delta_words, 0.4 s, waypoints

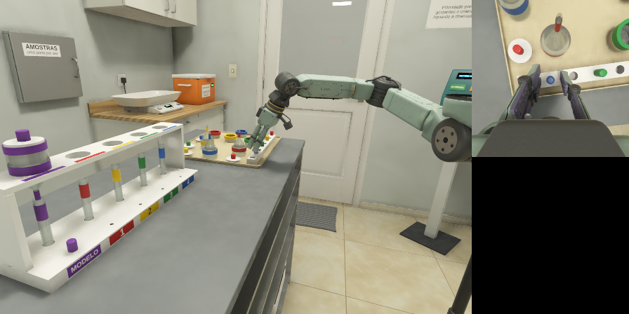R 80 281 992, -38 91 19, 45 0 89, 36. Base. Camera 343, 1 32 95, 100 -2 0

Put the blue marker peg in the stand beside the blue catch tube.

R down 8 tipaway 0 B500500500
